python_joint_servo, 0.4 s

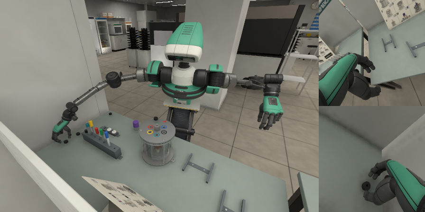R joints 86 72 -100 49 97 -33 9, 540 -687 38, 1 -1 -100, 87 -50 1, 41, tips 15 19 124, 24 74 125, 6 75 125, -10 40 66, -21 39 60. L joints 120 122 -86 132 90 -77 11, 340 440 263, 0 -1 -100, -100 -1 0, 46, tips 15 -16 124, 24 -77 125, 6 -77 125, -10 -40 66, -22 -39 60. Torso joints 213. Base. Camera 1032 128 703, -82 -26 -51, -29 96 -1
right.servo_j([1.498, 1.255, -1.742, 0.849, 1.687, -0.576, 0.149])
right.gripper.move(0.041)
right.move_thumb(0.015, 0.019, 0.124)
right.move_index(0.024, 0.074, 0.125)
right.move_middle(0.006, 0.075, 0.125)
right.move_ring(-0.010, 0.040, 0.066)
right.move_little(-0.021, 0.039, 0.060)
left.servo_j([2.091, 2.126, -1.499, 2.302, 1.568, -1.338, 0.189])
left.gripper.move(0.046)
left.move_thumb(0.015, -0.016, 0.124)
left.move_index(0.024, -0.077, 0.125)
left.move_middle(0.006, -0.077, 0.125)
left.move_ring(-0.010, -0.040, 0.066)
left.move_little(-0.022, -0.039, 0.060)
torso.move(0.213)
base.move(0.000, 0.000, 0.000)

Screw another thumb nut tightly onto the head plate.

right.servo_j([1.482, 1.215, -1.813, 0.799, 1.777, -0.517, 0.112])
right.move_ring(-0.010, 0.041, 0.065)
left.servo_j([2.089, 2.127, -1.502, 2.303, 1.566, -1.336, 0.189])
left.move_thumb(0.015, -0.017, 0.124)
left.move_ring(-0.010, -0.041, 0.066)
left.move_little(-0.021, -0.039, 0.060)
torso.move(0.214)
